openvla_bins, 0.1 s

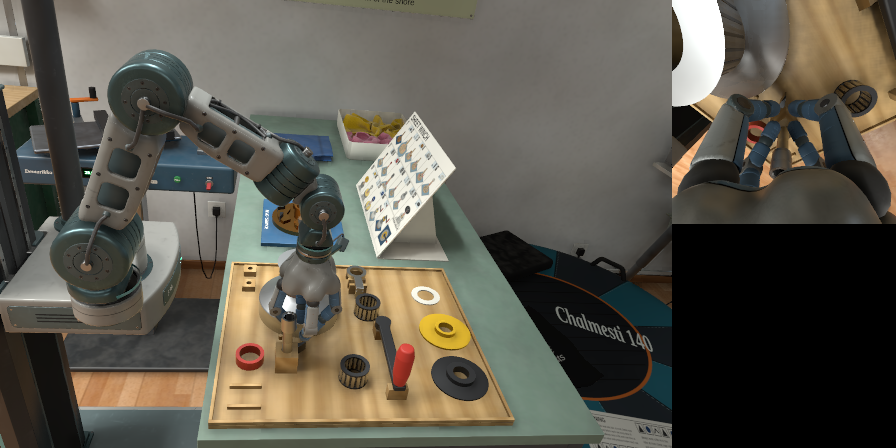R -61 185 927, -14 84 52, 20 54 -82, 22, tips 0 -20 157, 21 0 157, 0 21 157, -20 0 157. Base. Camera 1550, 10 -86 -50

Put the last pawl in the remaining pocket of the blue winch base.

128 130 129 128 129 128 36 128 128 128 128 128 128 128 128 128 128 128 128 128 128 128
